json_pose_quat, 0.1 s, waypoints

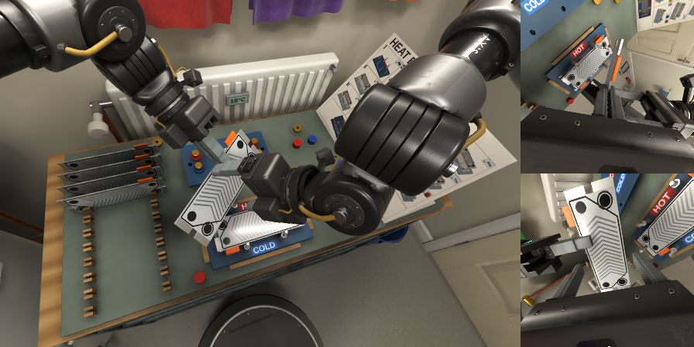R 436 10 249, 51 50 -71, -51 -49 -71, 88. L 501 18 242, -50 -50 -71, -50 -50 71, 3. Base. Camera 267 73 638, 42 -25 -87, -32 -94 12
{"right": {"position": [0.436, 0.010, 0.249], "rotation": [0.354, -0.851, 0.360, -0.147], "gripper": 0.088}, "left": {"position": [0.501, 0.018, 0.242], "rotation": [0.353, 0.852, -0.357, -0.148], "gripper": 0.003}, "base": [0.000, 0.000, 0.000]}

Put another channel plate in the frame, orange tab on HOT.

{"right": {"position": [0.438, 0.011, 0.247], "rotation": [0.353, -0.851, 0.361, -0.145]}, "left": {"position": [0.502, 0.019, 0.242], "rotation": [0.354, 0.852, -0.357, -0.148], "gripper": 0.000}}
